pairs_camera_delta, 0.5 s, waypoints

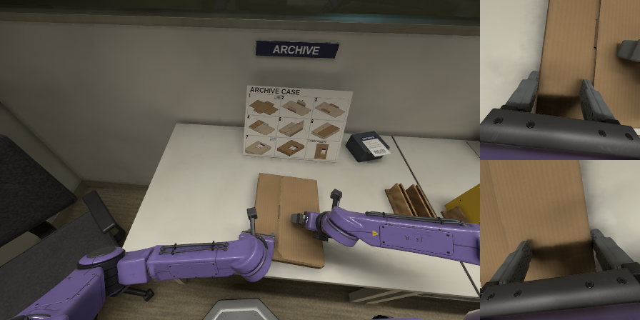R 230 208 691, -8 25 97, 97 23 2, 94. L 66 244 660, 21 13 97, 97 8 -22, 64. Base. Head -2 50. Camera 716, 0 -64 -77

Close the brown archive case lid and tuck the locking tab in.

R: position x=-1 y=+3 z=+4 rotation rx=-0.5 ry=+0.9 rz=-0.7 | L: position x=+0 y=+1 z=+2 rotation rx=-0.1 ry=-0.2 rz=+0.2 grip=-1 | base forward=+0 left=+0 turn_left=+0.0
